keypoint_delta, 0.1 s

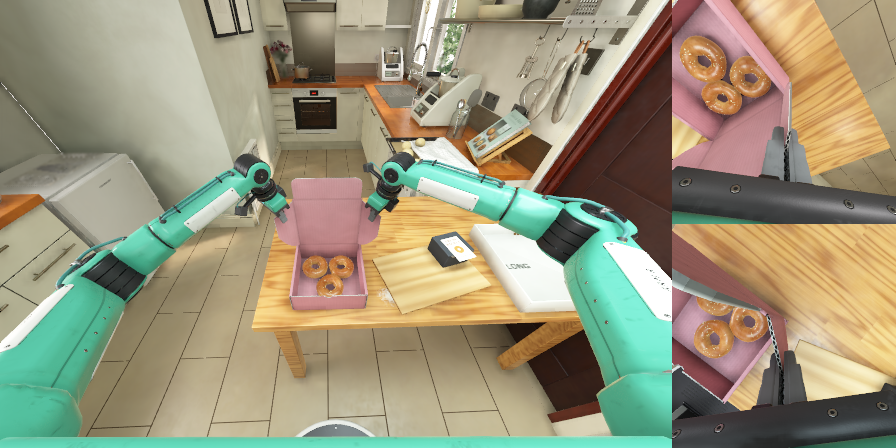R 124 487 571, -19 96 20, 65 -3 76, 2. L -177 487 564, 18 96 21, -71 -2 71, 2. Base. Head 0 42. Camera 748, 0 67 74, 100 0 0

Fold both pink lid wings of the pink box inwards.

R489500488508500515506500504 L513501491492500500489500511 B500500500
